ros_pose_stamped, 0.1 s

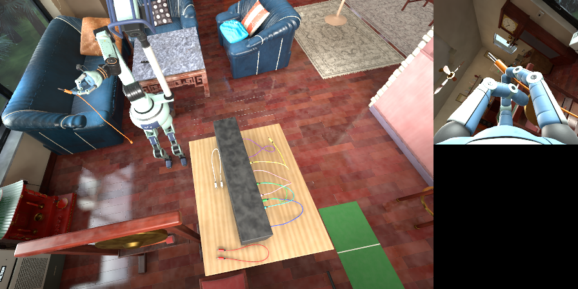R 304 -137 636, 75 -64 16, 12 -10 -99, 14, tips 0 28 102, 7 4 146, -7 5 146. Base. Camera 1151 484 1254, -52 2 -86, 19 98 -9
pose: {position: {x: 0.3036, y: -0.1367, z: 0.6356}, orientation: {x: -0.275, y: 0.589, z: -0.690, w: 0.319}}
gripper: {position: 0.0135}
thumb: {thumb_x: 0.0000, thumb_y: 0.0283, thumb_z: 0.1019}
index: {index_x: 0.0067, index_y: 0.0042, index_z: 0.1458}
middle: {middle_x: -0.0067, middle_y: 0.0046, middle_z: 0.1459}
base: {forward: 0.0000, left: 0.0000, turn_left: 0.000}

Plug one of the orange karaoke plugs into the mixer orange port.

pose: {position: {x: 0.3026, y: -0.1350, z: 0.6359}, orientation: {x: -0.274, y: 0.589, z: -0.691, w: 0.319}}
gripper: {position: 0.0177}
thumb: {thumb_x: 0.0000, thumb_y: 0.0282, thumb_z: 0.1019}
index: {index_x: -0.0110, index_y: 0.0026, index_z: 0.1358}
middle: {middle_x: 0.0110, middle_y: 0.0032, middle_z: 0.1361}
base: {forward: -0.0007, left: 0.0036, turn_left: -0.002}
